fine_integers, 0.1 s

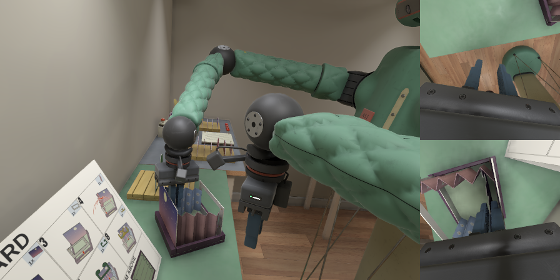R 740 100 118, 2 0 -100, 92 40 2, 7. L 577 334 223, 0 0 -100, -43 -90 0, 30. Camera 694 681 519, -6 -94 -33, -100 3 8
73971,9988,11793,17099,26157,231,721,57749,33357,22327,-30638,6944,5,3004

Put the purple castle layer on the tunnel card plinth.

73791,9968,12234,17096,26145,255,1326,57722,33359,22342,-30637,6945,-6,3004
